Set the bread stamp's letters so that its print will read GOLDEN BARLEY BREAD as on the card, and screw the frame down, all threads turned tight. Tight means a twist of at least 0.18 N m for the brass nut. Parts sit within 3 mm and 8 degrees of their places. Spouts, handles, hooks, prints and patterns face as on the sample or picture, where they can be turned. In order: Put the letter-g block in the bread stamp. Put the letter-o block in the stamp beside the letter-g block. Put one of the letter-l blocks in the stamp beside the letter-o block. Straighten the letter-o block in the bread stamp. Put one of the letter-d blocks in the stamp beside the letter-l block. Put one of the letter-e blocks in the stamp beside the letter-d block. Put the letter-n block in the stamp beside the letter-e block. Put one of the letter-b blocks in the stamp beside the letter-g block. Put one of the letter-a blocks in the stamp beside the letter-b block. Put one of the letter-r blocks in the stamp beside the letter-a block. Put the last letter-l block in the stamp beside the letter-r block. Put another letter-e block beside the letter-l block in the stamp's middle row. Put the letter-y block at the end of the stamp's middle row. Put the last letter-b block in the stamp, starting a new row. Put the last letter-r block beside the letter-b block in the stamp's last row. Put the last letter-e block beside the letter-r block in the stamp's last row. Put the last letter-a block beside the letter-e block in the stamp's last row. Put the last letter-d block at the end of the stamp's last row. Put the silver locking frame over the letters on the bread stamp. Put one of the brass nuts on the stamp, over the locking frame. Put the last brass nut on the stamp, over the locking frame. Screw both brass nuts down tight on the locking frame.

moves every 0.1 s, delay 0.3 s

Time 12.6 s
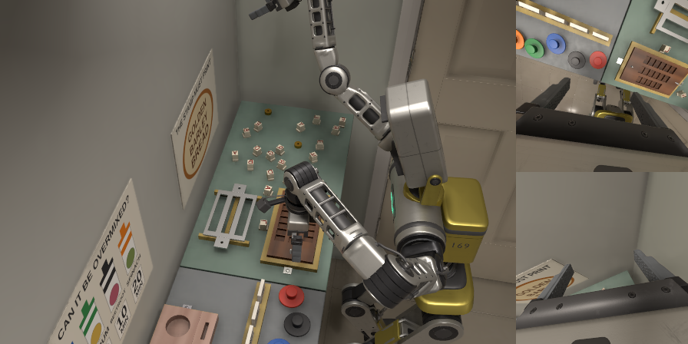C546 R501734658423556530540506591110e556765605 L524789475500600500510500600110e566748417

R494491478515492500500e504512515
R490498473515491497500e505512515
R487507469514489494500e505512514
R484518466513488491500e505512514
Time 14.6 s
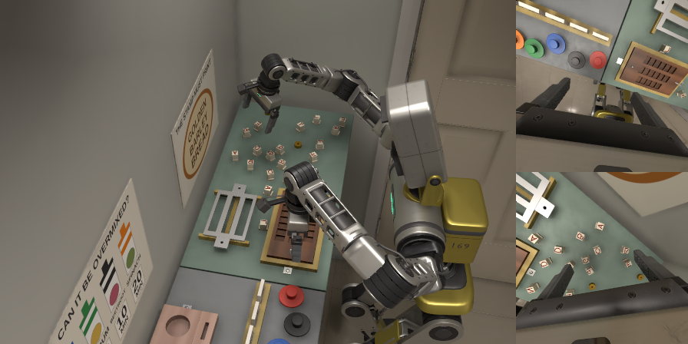C546 R500811608481598506440484578110e570789630 L524789475500600500510500600110e566748417

R513517497498498492500e502504502
R509511498499499495500e501501501
R504505499499500497500
R501501500
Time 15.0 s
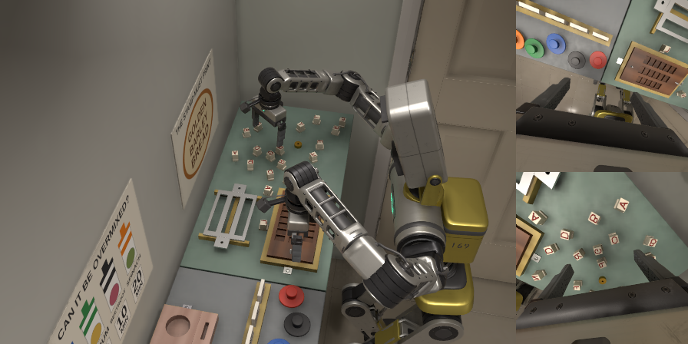C546 R507822606498600501435498576110e572791632 L524788475500600500510500600110e566748417

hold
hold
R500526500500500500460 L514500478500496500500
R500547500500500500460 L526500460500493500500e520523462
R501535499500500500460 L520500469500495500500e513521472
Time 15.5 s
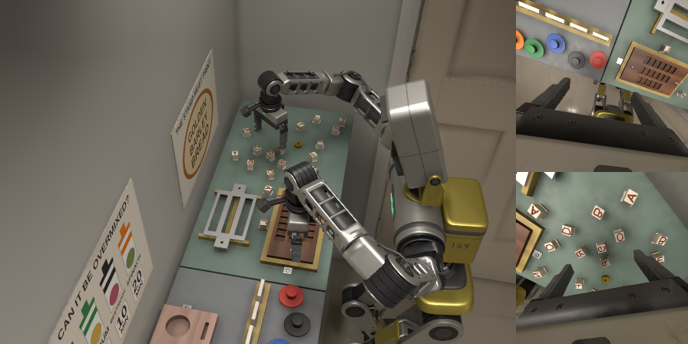C546 R509823606500600500435500576110e572791632 L524788475500600500510500600110e566748417

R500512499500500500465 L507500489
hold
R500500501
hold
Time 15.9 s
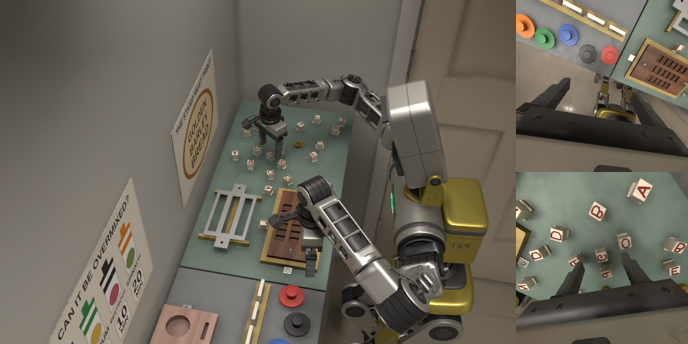C546 R509836605500600500435500576043e573796633 L531789463500600500503500600110e571755407

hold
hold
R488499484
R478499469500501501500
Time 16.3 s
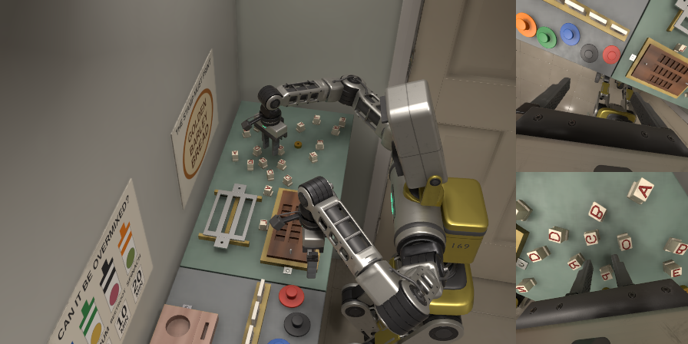C546 R509837606500600500435500576035e573796633 L531788463500600500503500600110e571755407

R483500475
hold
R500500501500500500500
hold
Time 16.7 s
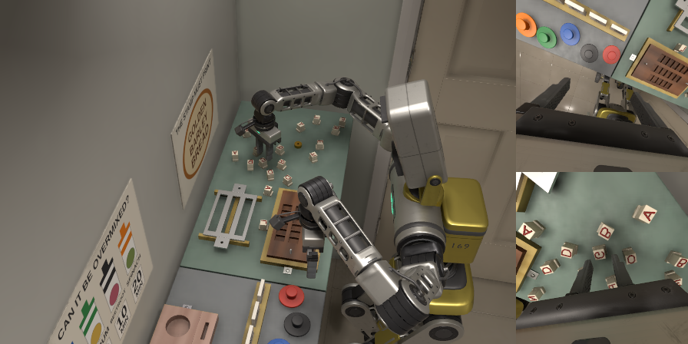C546 R502836597500600500436500577035e566796628 L531789463500600500503500600110e571755407

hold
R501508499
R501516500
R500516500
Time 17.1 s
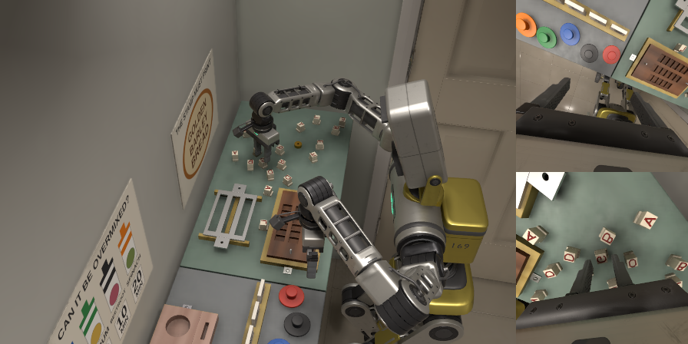C546 R502836597500600500436500577035e566796628 L531788463500600500503500600110e571755407

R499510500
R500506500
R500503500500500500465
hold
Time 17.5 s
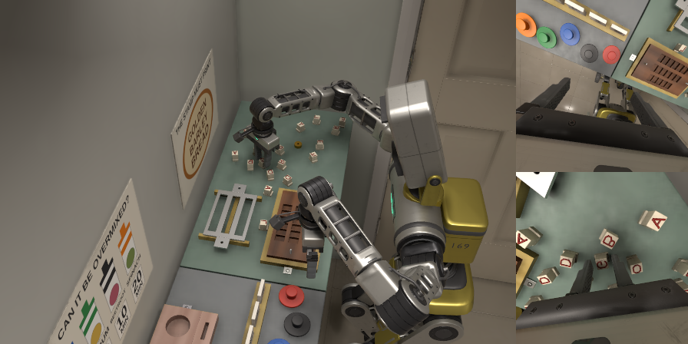C546 R502842597500600500436500577035e566798629 L531788463500600500503500600110e571755407

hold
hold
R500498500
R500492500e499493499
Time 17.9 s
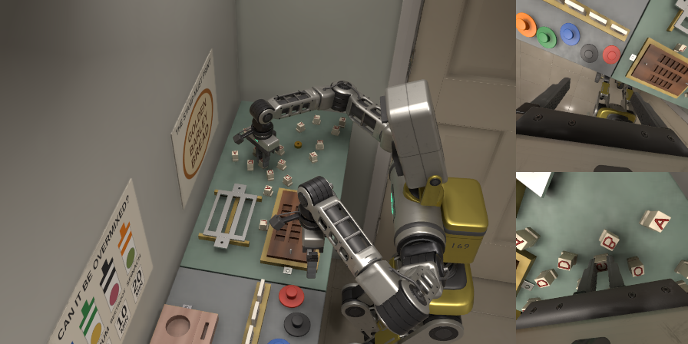C546 R502843597500600500436500577019e566799629 L531788463500600500503500600110e571755407

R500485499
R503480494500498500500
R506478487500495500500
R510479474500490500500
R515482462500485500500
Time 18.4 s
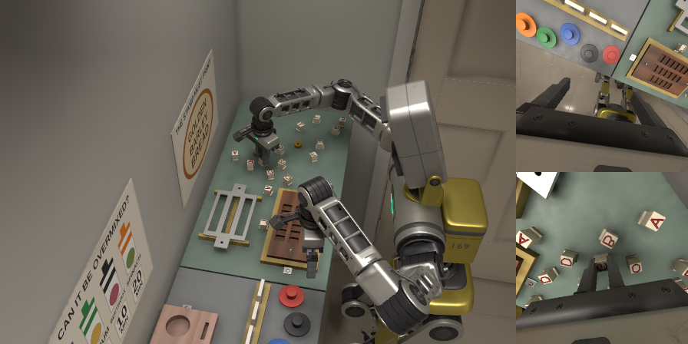C546 R502839597500600500436500577019e566796628 L531788463500600500503500600110e571755407

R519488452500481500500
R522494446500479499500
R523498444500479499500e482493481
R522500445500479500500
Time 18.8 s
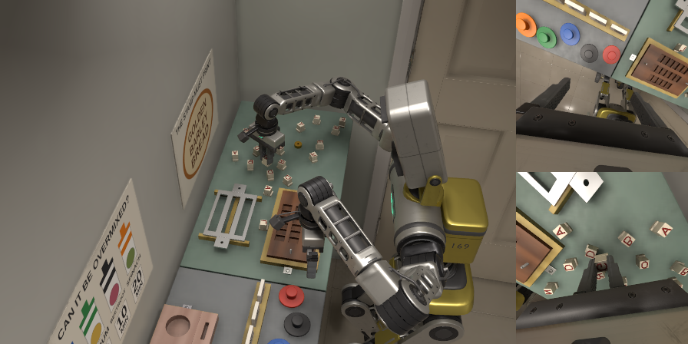C546 R507830583499600500423499564019e562793625 L531788463500600500503500600110e571755407

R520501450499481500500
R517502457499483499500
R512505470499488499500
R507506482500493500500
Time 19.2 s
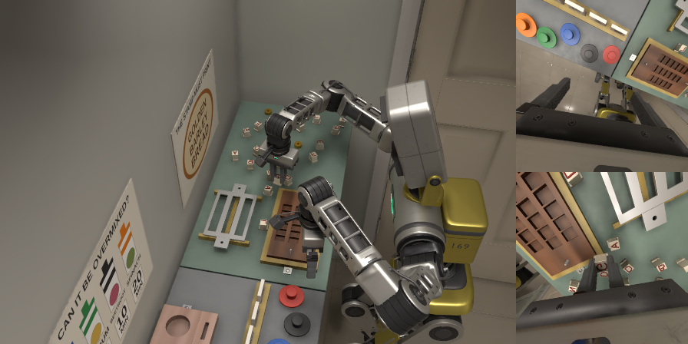C546 R516829559499600501407499536019e554791616 L531788463500600500503500600110e571755407

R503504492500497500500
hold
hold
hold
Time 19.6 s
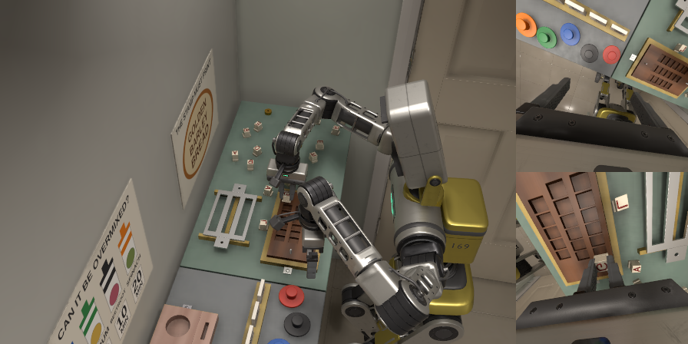C546 R521831547500600500402500521019e550792611 L531788463500600500503500600110e571755407

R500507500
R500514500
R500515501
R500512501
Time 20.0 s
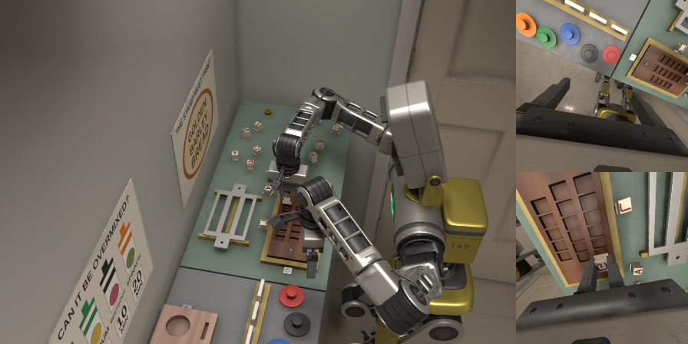C546 R521832547500600500402500521019e550792611 L531788463500600500503500600110e571755407

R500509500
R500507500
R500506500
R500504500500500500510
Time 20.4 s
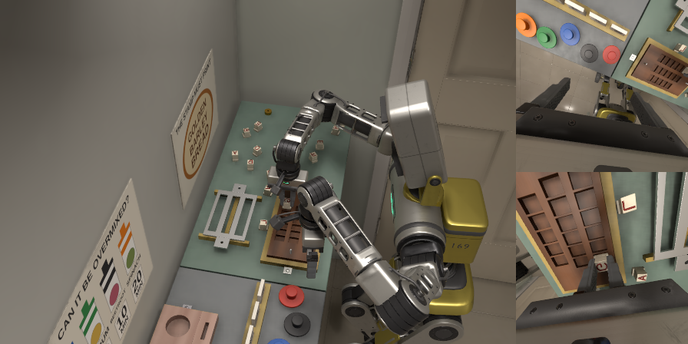C546 R521838547500600500402500521019e550795612 L531788463500600500503500600110e571755407

R500501500500500500507
hold
R500500500
R500499500
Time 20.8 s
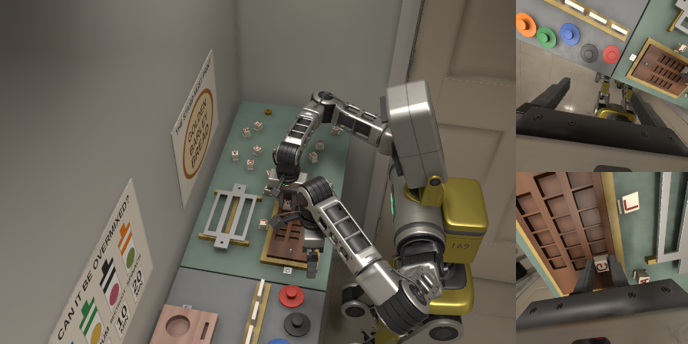C546 R521839547500600500402500521026e550796612 L531788463500600500503500600110e571755407

R500491500
R500483501
R498482506500498500500
R495486514500494500509
R489492527500488500500e512495516
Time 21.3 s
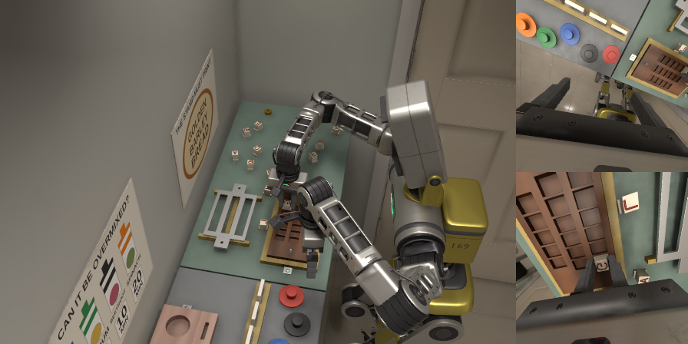C546 R521837547500600500402500521026e550794612 L531788463500600500503500600110e571755407

R484498539500482500500
R481500549500478500500
R478500555500476500500
R477500558500474500500
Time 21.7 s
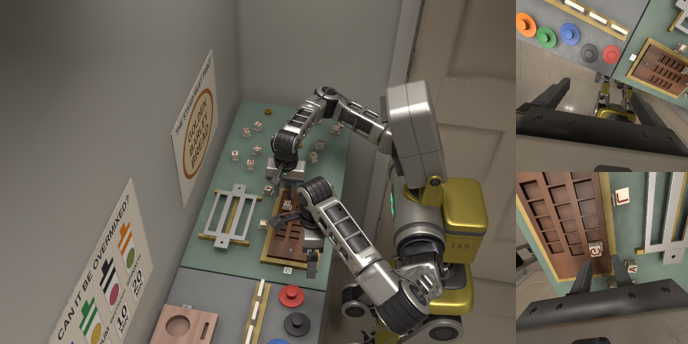C546 R518832556500600500400500508035e555793618 L531788463500600500503500600110e571754407

R477501558500474500500
R477501558500474501500
R478503557500474501500e512499510
R480507551501476500500
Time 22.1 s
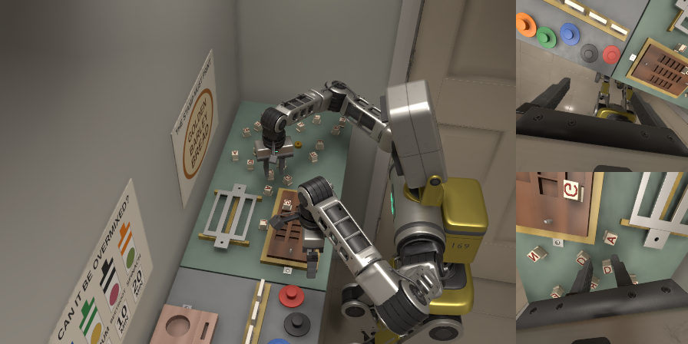C546 R509832580501600500404500471035e563795626 L531788463500600500503500600110e571754407

R482509544501479501500
R487510531501485501500
R492508519500491500500
R496504508
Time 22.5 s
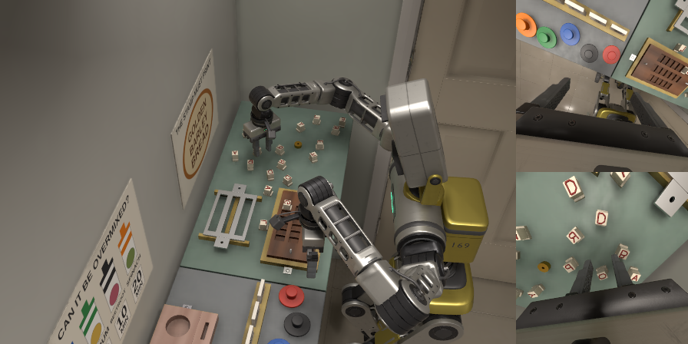C546 R500834604501600500421500439035e566796628 L531788463500600500503500600110e571754407

hold
hold
hold
hold
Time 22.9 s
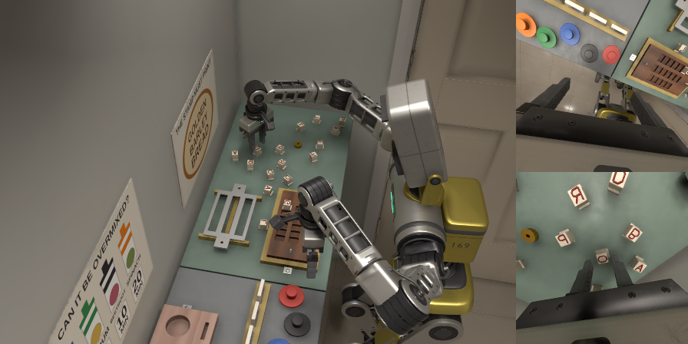C546 R498837612501600499428500430035e566797628 L531788463500600500503500600110e571754407

R500508499
R500515499
R501516500
R500511500
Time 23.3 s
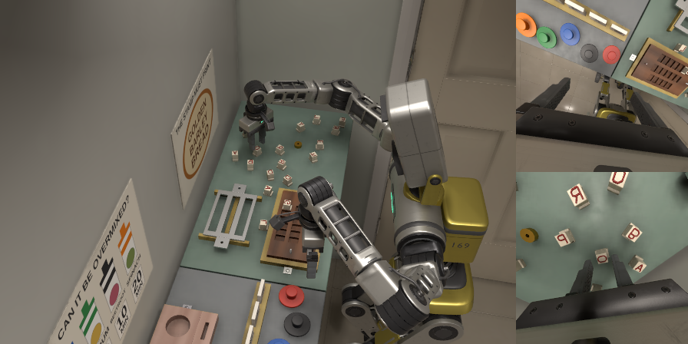C546 R498838611500600500428500430035e566797628 L531788463500600500503500600110e571754407

R500506499
R500502499500500501465
hold
R500500501500500500500
